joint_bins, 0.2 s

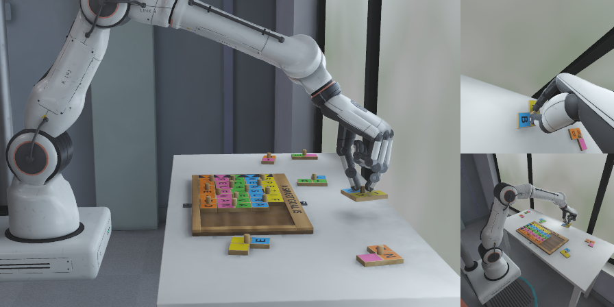R joints 7 21 91 -22 38 10, 749 -86 74, 0 0 -100, 95 -31 0, 0, tips 21 52 177, 23 80 178, 9 62 96, -14 58 85, -30 57 76. Torso joints 304. Base. Camera 384 -1474 448, 6 97 -22, 100 -6 0

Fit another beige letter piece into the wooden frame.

135 117 138 165 125 72 0 128 128 128 128 128 128 128 129 126 127 129 127 128 128 128 128 128 128 128
